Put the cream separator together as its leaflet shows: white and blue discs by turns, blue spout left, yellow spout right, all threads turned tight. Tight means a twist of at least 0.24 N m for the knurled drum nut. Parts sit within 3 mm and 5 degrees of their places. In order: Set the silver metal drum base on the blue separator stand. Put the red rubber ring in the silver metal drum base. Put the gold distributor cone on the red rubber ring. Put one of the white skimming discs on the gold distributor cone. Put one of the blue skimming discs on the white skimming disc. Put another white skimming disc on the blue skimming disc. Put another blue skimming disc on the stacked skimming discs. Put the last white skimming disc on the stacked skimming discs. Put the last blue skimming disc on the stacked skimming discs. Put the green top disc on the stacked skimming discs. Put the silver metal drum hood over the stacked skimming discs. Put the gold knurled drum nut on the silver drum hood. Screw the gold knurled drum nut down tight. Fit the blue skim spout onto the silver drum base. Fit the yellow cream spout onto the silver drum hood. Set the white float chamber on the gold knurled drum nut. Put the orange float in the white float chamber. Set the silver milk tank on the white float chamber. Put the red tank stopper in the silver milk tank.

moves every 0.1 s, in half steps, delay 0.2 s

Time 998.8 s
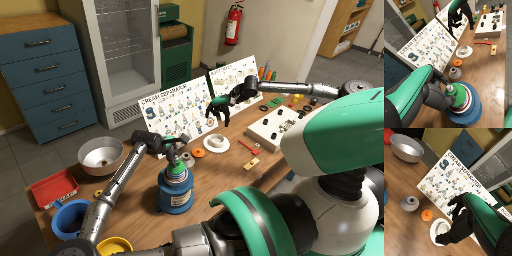C540 R538653445500600500420500559065t515496625i519597626m504556609r490540566l479539560e641597406 L495657389526597498492500400013t515473624i515435625m507456564r490457556l478458551e459617281

Rm500510500
hold
hold
hold
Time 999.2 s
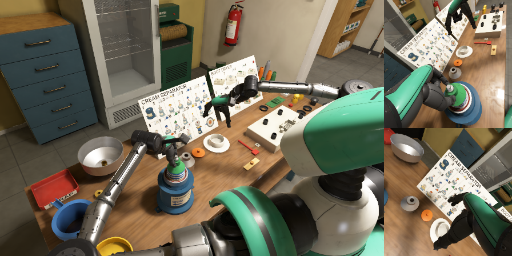C540 R538653445500600500420500559096t515488623i523606624m506604625r490540566l479539560e641597406 L495657389526597498492500400013t515473624i515435625m507456564r490457556l478458551e459617281

Lt500492498i502510497m500499499
hold
hold
hold
hold
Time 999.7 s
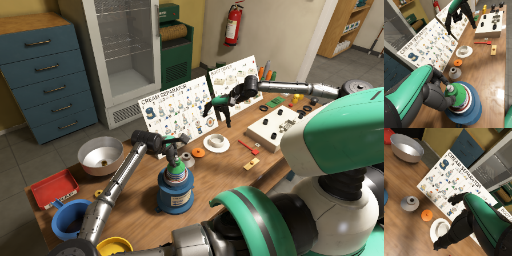C540 R538653445500600500420500559096t515488623i523606624m506606626r490540566l479539560e641597406 L495657389526597498492500400014t515474624i516436625m507455563r490457556l478458551e459617281

hold
hold
Li501508498
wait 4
R475512484t500510502i500491502m500495500 L501500496t500495499i500505499
R447526472t500516502i500485502m500490500 L500498498t500499500i500501500
R426546463500498500500t500516501i500485501m500489500 L498496498t500501500i500499500
R422558462502496500500t500511500i500490500m500489500 L498492498t500502500i500499500
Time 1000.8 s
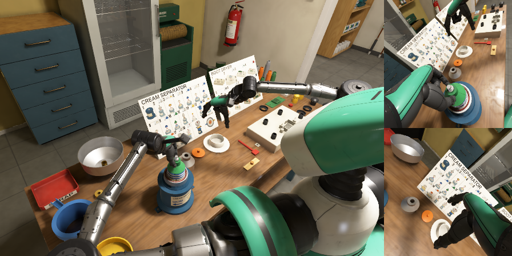C540 R535654444500600500420500559094t515493624i523600625m506603626r490540566l479539560e640597406 L495657388526597498492500400014t515474624i515435625m507455563r490457556l478458551e459617281

R423568460t500503500i500498500m500489500e408536498 L501478496t500502500i500498500
R427570461500498500500t500503500i500497500m500496500e410538492 L501460496t500503500i500498500
R434574465500498500500m500495500e414546489 L500442498500498500500t500507500i500492500m500501504r500501502l500501501e495502530
R441576469t500504500i500501500m500500499l500500499e425552485 L492434498500494502500t500512500i500487500m500501506r500502506l501502505
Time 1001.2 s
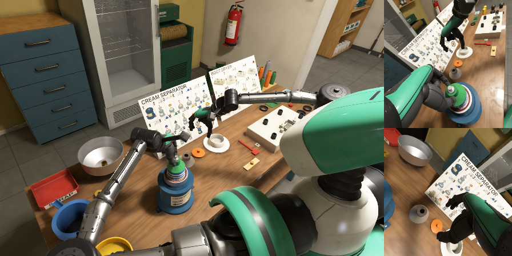C540 R519665437500600500418500558068t515506625i523589626m506589626r490540566l479539560e625601406 L495654388526597498492500400017t515476624i515432625m507455563r490457556l478458551e459617281

R458574476502498502500t500501500i501500500m500498500e441552487 L464448496501482504500i500488500m500500506r500501504l500501503
R475564484502498502500t500502500m500499500 L433476495501470506500m499500506l501501505
R492540492t500507500i500496500m500496500r500500498l501500499 L411506495500464508500i500497500m499501505r500500502l500500503
R499516494t500499500i500498500m500499500r500500501l501500501 L407530496498462508500m500501504l500500502
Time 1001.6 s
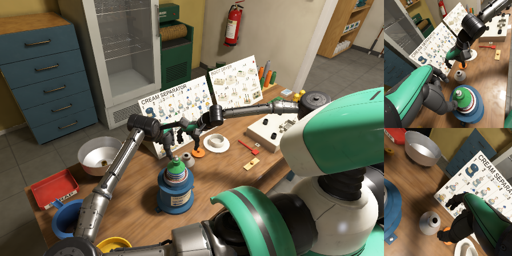C540 R508680432500600499418501557063t515509625i524588626m506587625r490540566l478539559e612608404 L490643388524597500501500400035t515487624i515420625m507455569r490458561l478459555e459615282

Rr500500501l500500501 L409546496498462508500l500500502
L411552497498462508500m500500501r500500502
L415556495498462508500
R503502497 L415558495498462508500r500500502l501501501
